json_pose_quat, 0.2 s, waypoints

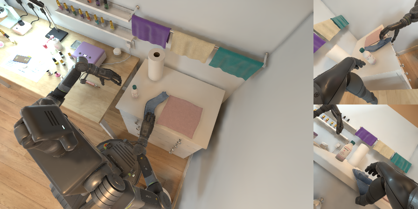R 407 -44 329, 69 37 -63, 55 30 78, 82, tips 15 -1 124, 21 96 126, 4 95 125, -13 96 121, -27 93 108. L 391 279 431, 11 -14 -98, -63 75 -18, 96, tips 15 12 123, 21 -106 124, 4 -106 125, -13 -107 122, -28 -104 102. Base. Camera 148 -302 1397, 33 25 -91, 69 -73 5
{"right": {"position": [0.407, -0.044, 0.329], "rotation": [0.223, 0.463, 0.774, 0.370], "gripper": 0.082, "thumb": [0.015, -0.001, 0.124], "index": [0.021, 0.096, 0.126], "middle": [0.004, 0.095, 0.125], "ring": [-0.013, 0.096, 0.121], "little": [-0.027, 0.093, 0.108]}, "left": {"position": [0.391, 0.279, 0.431], "rotation": [0.030, -0.341, 0.936, -0.084], "gripper": 0.096, "thumb": [0.015, 0.012, 0.123], "index": [0.021, -0.106, 0.124], "middle": [0.004, -0.106, 0.125], "ring": [-0.013, -0.107, 0.122], "little": [-0.028, -0.104, 0.102]}, "base": [0.000, 0.000, 0.000]}

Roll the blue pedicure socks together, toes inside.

{"right": {"position": [0.408, -0.043, 0.328], "rotation": [0.206, 0.471, 0.787, 0.341], "gripper": 0.073, "thumb": [0.015, 0.003, 0.124], "index": [0.021, 0.092, 0.126], "middle": [0.004, 0.091, 0.125], "ring": [-0.013, 0.092, 0.121]}, "left": {"rotation": [0.029, -0.341, 0.936, -0.084]}}
